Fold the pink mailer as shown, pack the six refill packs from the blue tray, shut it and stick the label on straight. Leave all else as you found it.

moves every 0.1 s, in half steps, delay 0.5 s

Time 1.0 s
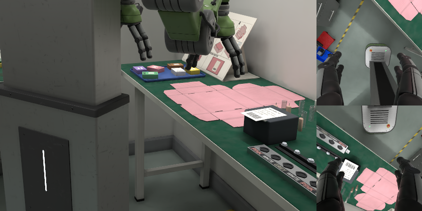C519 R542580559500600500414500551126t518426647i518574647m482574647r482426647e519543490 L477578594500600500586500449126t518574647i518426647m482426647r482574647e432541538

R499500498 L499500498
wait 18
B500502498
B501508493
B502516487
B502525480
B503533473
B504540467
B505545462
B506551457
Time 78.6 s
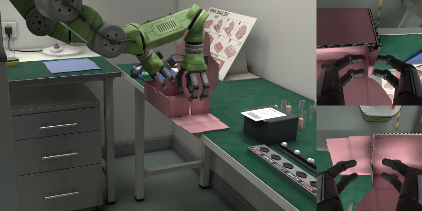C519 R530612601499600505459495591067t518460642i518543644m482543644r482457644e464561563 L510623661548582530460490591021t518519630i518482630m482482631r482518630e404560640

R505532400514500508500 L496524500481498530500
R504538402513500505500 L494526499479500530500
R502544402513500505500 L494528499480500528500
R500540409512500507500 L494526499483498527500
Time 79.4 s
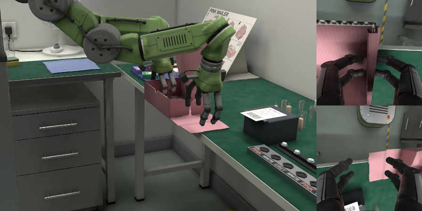C519 R534617559487595528462469587079t518453647i518548647m482547647r482452647e465562547 L508632660508600505460499592021t518519630i518482630m482482631r482518630e428554645

R497498501 Lt500495500i500505500m500505500r500495500
Lm500505500
L500500500t500496500i500505500m500505500r500495500
Li500505500m500505500r500495500
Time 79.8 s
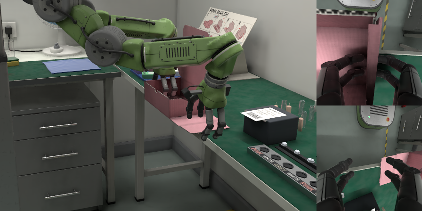C519 R534620551486594532462465586079t518453647i518548647m482547647r482452647e467562544 L507634660500600500459500591021t518519630i518482630m482482631r482518630e433553646

Lt500497500i500505500m500502500r500495500
Lt500502500i500501500r500499500
Lt500498498i500504497m500505496r500495496
Lt500495496i500510493m500511493r500490493
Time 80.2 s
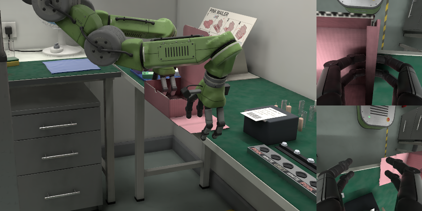C519 R534620551486594531462466586079t518453647i518548647m482547647r482452647e467562544 L507634660500600500459500591011t518514630i518486630m482487631r482513630e433553646

Lt500492495i500513491m500514491r500486491
Li500512493m500513493
Lt500494497
hold
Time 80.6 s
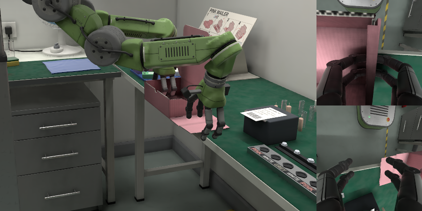C519 R534620552486594531462466586079t518453647i518548647m482548647r482452647e467562544 L507634660500600500459500591008t518513630i518489631m482489631r482511631e433553646

hold
hold
hold
R499498502 L496498503
hold
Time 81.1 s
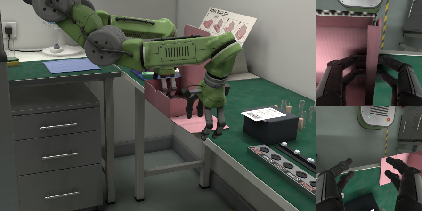C519 R534620552486594531462466586079t518453647i518548647m482548647r482452647e467562544 L507634660500600500459500591004t518511629i518491629m482490629r482511630e433553646

hold
L496498500
hold
R499506502 Lt500492496i500513492m500515491r500484490
R498544503 L497504501t500489493i500519488m500520486r500479486
R496584507500502500500 L499510502t500488492i500519487m500521485r500478485
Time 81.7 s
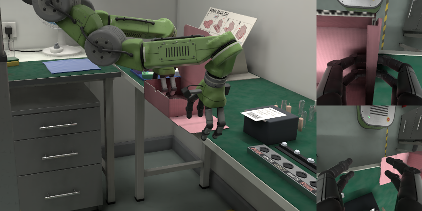C519 R534620552486594531462466586079t518453647i518548647m482547647r482452647e467562544 L507634660500600500459500591004t518511629i518491629m482490630r482511630e433553646

R496602507 L500514500
R495598509 L500516500i500519487
R493564517499502497500 Li500519488m500520487
R492520523 L497516501499500502500i500519487
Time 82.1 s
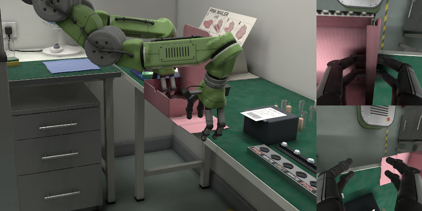C519 R534624552485594531462465586079t518453647i518548647m482548647r482452647e467563544 L507635660500600500459500591004t518511629i518491629m482490629r482511630e433553646

R494482519
R493462517
R492448518m500507500
R490440526m500509499e482498508
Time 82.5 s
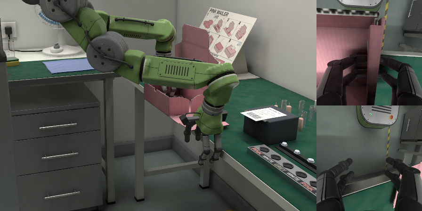C519 R533642554485594532463465586079t518453647i518548647m482548647r482452647e468567545 L507635660501600501459500591003t518511628i518491628m482491628r482510629e433553646

R487432532m500508499e483498509
R485426540m500503499r500501500
R481426554t500504500i500494500m500493500r500506500
R482430565t500509499i500487499m500484499r500514499
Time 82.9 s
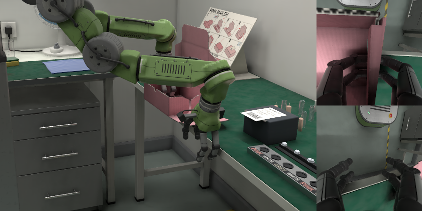C519 R532636557487594532464465586079t518453647i518548647m482543647r482452647e465567546 L507635660500600501459499591003t518511628i518491628m482491628r482510629e434553646

R488442578503498504500t500518498i500474497m500473496r500526497
R496456589509498505500t500520497i500472495m500473492r500527495
R505472599510500506500t500515497m500482492r500520495
R512486603509500505500t500505498i500494498m500496496r500506498
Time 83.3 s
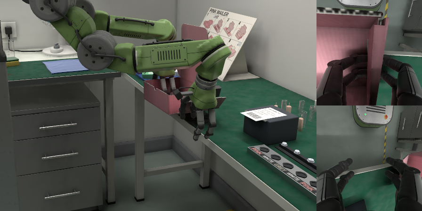C519 R529621565487594532464466587077t518454647i518547647m482546646r482454647e460565548 L507635660501600500459500591003t518511628i518491628m482491628r482511629e434553646

R511500600509500505500t500485498i500520496m500524498r500480496
R507512595510500503500t500488495i500519490m500519492r500484490
R500520582508500502500t500491494i500521493m500519498r500484496
R494528568506500501500t500497498i500511497m500508498
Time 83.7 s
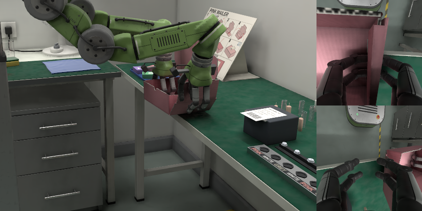C519 R528611583485592535464462585028t518475644i518518643m482516640r482482642e461562552 L507635660501600500459500591003t518511628i518491628m482491628r482510629e434553646

R490536551503500499500t500501496i500504500m500503501r500497500
R488544539497500498500t500502499i500496499m500498499r500503499 L498514499
R489536524490502494500t500508500i500484494m500487495r500514494
R493524512482502492500t500515497i500475488m500478489r500523489
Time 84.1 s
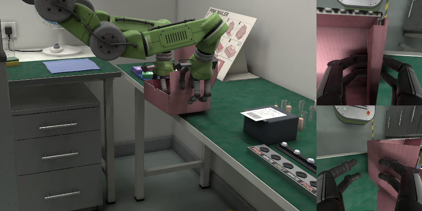C519 R529613603482590540465456583052t518464639i518532634m482533634r482468635e467561557 L507635660501600500459500591003t518511628i518492628m482491628r482511629e434553646

R496518507478500490500t500517494i500476488m500476488r500524487
R499516506478500490500t500508496i500490495m500489494r500512493
R498514508480500491500t500492497i500515506m500514505r500493500
R496514507480500491500t501491495i500521508m500520508r500490502
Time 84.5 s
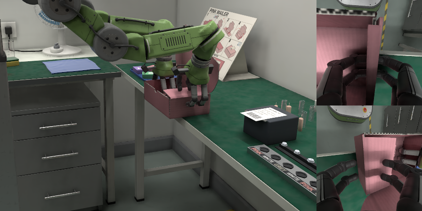C519 R527620611483591539465458584049t518466637i518531633m482531632r482469635e466563560 L507635660500600501459499591003t518510628i518491628m482491628r482510628e434553646

R497518505480498491500t501491496i500522508m500521508r500489503
R499518502480500491500t500497498i500506503m500506503r500498502
R501516498480500491500t500503500i500501500m500501500r500503500
R502516497480500491500i500498500m500498500
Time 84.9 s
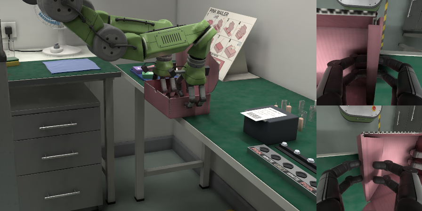C519 R527623611490597524463474589026t518475634i518516625m482517625r482477629e465563563 L507635660500600501459499591003t518511628i518491628m482491628r482511629e434553646

R502514497483500493500t500504500i500499500r500504499
R502512497489500496500t500505500m500499500r500505499
R503508495t500507500r500505500
R503504495497500498500r500505500
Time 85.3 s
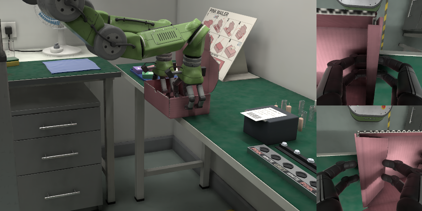C519 R527627612496599509461490592051t519468630i518534632m482534632r482470631e464563565 L507635660500600501459499591003t518511628i518491628m482491628r482510629e434553646

R503502495498500499500r500505500
R502502497r500505500
R502502497r500505500
R502500497r500505500
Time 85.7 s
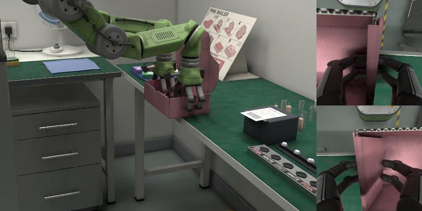C519 R528629611499600501461499592044t519474630i518534632m482534632r482475630e465563567 L507635660500600501459499591003t518511628i518491628m482491628r482510629e434553646

R502498497t500496500i500498500m500497500r500501500
R502498497t500499499i500492498m500492498r500504498
R502498497
R503496495r500504498
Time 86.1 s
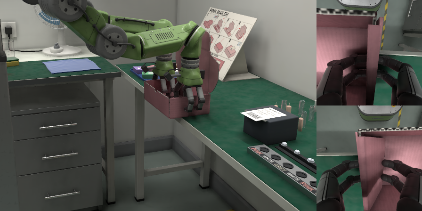C519 R528629610499600500461500592041t519478630i518534632m482534632r482480631e465563567 L507635660500600501459499591003t518511628i518491628m482491628r482510629e434553646

R503494495t500502500i500495498m500494498r500504499
R500494496t500502500i500496498
R499496497t500502500i500496498
R501498498t500503499i500495498m500495498r500503499
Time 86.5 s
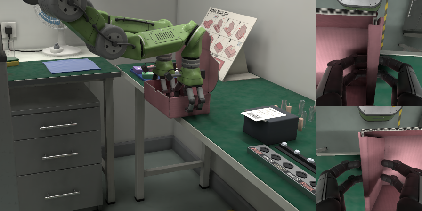C519 R528629609499600500461500592039t519476630i518531631m482531631r482484629e465563567 L507635660500600501459499591003t518511628i518491628m482491628r482510629e434553646

Rt500503499i500494498m500494498r500504499
Rt500503499i500494498m500493498r500505498
Rt500503499i500493498m500492498r500505498
Rt500504500i500493498m500492498r500506498
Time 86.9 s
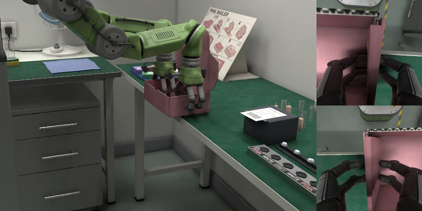C519 R528628608500600500461500592034t519478630i518528630m482528630r482487629e464563566 L507635660500600501459500591003t518511628i518491628m482491628r482510629e434553646

Rt500503499i500492497m500491497
Rt500503499i500492497r500508497
Ri500492497m500491496r500509496
Rt500502499i500492496m500491496r500509495
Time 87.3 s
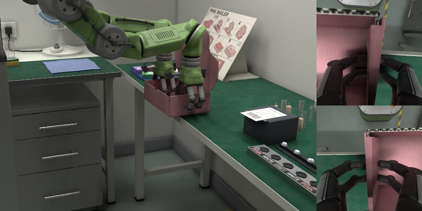C519 R529628608500600500461500592027t519482628i518525629m482525629r482489628e465563566 L507635660501600501459500591003t518511628i518491628m482491628r482510629e434553646

Ri500491496m500490495r500510494
Rt500502500i500490496m500489496r500511494
Rt500502500i500490496m500489495r500512493
Rt500502499i500489495m500488495
Rt500502498m500488494r500514492
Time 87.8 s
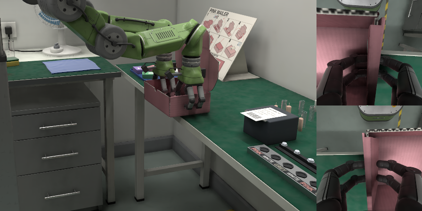C519 R529628609499600500461500592020t519486627i518522629m482522629r482488629e465563566 L507635660501600501459500591003t518511628i518491628m482491628r482510629e434553646

Rt500503498i500488494m500487494r500514491
Ri500487494m500486493r500515491
Rr500516490
Rt500504498i500486493m500485493
Ri500486493m500485492r500517489
Rt500505498i500485493m500484492
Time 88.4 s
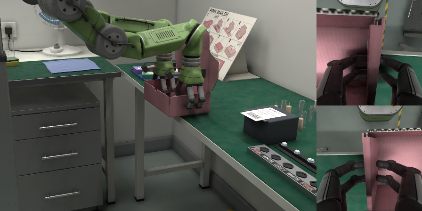C519 R529628609499600500461500592018t519487627i518521628m482522629r482489629e465563566 L507635660501600501459500591003t518511628i518491628m482491628r482510629e434553646

Rt500505497i500485492r500518488
Rm500485492r500518488
Rt500505497i500487493r500518488
R499502502i500489495m500489494
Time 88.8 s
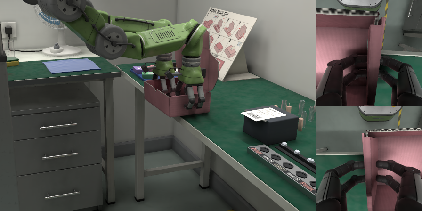C519 R529628608499600500462500592017t519488627i518520628m482521629r482489629e465563566 L507635660501600501459500591003t518511628i518491628m482491628r482510629e434553646

R498504503t500508498i500486494m500485493r500521489
R498504503
R497504505i500485493r500521488
R497504505t499508495i500485491m500484490r500521485
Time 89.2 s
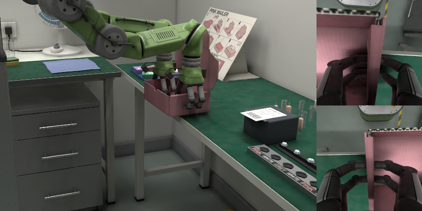C519 R529628608500600500462500592007t519491625i518513625m482514625r482493627e465563566 L507635660500600501460500591003t518511628i518491628m482491628r482511629e434553646

hold
hold
R499500502500500500500
hold
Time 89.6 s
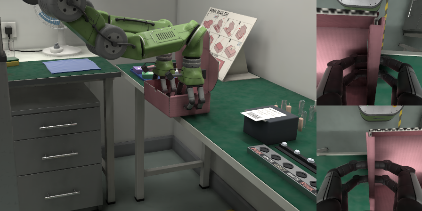C519 R529628608500600500461500592005t519492627i518513627m482513627r482493629e465563566 L507635660500600501460499591003t518511628i518491628m482491628r482510629e434553646

R499500502t501508495
hold
R500500500500500500500
Ri500484490
hold
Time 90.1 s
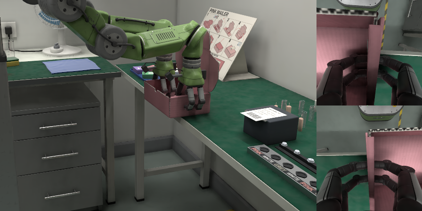C519 R529628608500600500462500592005t518492627i518513627m482514627r482493629e465563566 L507635660500600501459499591003t518511628i518491628m482491628r482510629e434553646

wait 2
Rt500504497i500491495m500490495r500513492
Rt500501500i500499500m500499500r500502500
Rt500499500i500501500m500501500r500499500
Rt500498500
Rt500497500i500502500m500502500r500498500
hold
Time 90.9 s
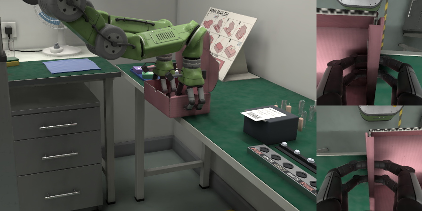C519 R529628607500600500462500592005t519492627i518513627m482514628r482493629e465563566 L507635660500600501459499591003t518511628i518491628m482491628r482510629e434553646

Rr500499500
hold
R499498502501498494500t500497500i500503500m500503500r500497500
R499494506505498482500
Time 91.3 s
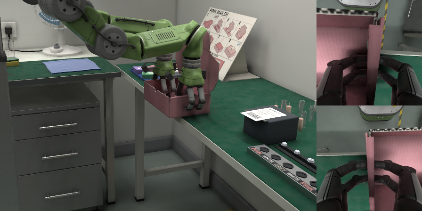C519 R529628607500600500462500592009t519490627i518515628m482516628r482491629e465563566 L507635660500600501459499591003t518511628i518491628m482491628r482510629e434553646

R499492506507498472500t500496501r500494500
R501490503507500467500t500497502i500501501m500500501r500494501
R501486503510498462500t500496502i500500502r500494501
R503478502513498452500m500500502
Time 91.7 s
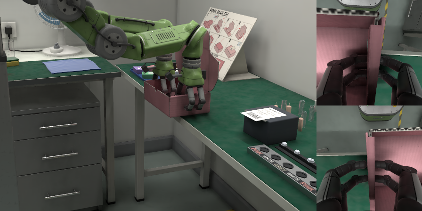C519 R529628608501600500461500592013t519488627i518517628m482517628r482490629e464564566 L507635660500600501459499591003t518511628i518491628m482491628r482510629e434553646

R505474503513496443500t500498501
R505474503512494441500t500499501i500500501
R503478504514494442500t500501501r500501500
R501482503515494444500t500503499i500497499m500496498r500504498
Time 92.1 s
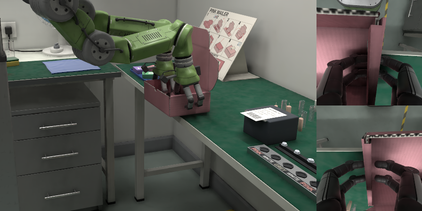C519 R530626609524597506461504592020t519484629i518519629m482519629r482483630e453568560 L507635660500600501459500591003t518511628i518491628m482491628r482510629e434553646

R499490502511494456500t500504500i500496500m500496500r500504500
R497496501506496476500t500504500i500495500m500496500r500504500
R499500502502498492500i500496501m500496501r500504501
Rt500503501i500496501m500496501r500504501
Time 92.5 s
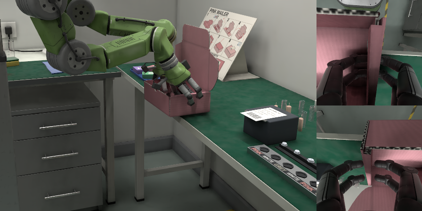C519 R532620610560578515461512591021t519482630i518519630m482519630r482482630e437572548 L507635660501600501459500591003t518511628i518491628m482491628r482510629e434553646

Rt500503500i500495500m500495500r500504500
R500502500t500503500i500495500m500495500r500505500
Rt500501500i500500499m500495500r500505500
Rt500499500i500500499m500495500r500505500
